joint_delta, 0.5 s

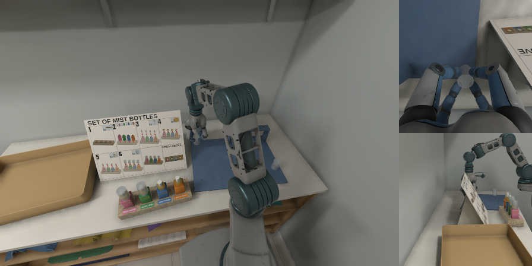R joints 17 -32 27 93 0 60 -27, 621 57 98, 0 0 -100, 75 66 0, 29, tips 0 -24 156, 24 0 157, 0 25 157, -25 0 156. Torso joints 540. Base. Camera 21 148 716, 70 -13 -70, -18 -98 0

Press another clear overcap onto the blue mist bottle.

R475509359442504701512485t500511495i481500490m500481491r519500491 B500500500
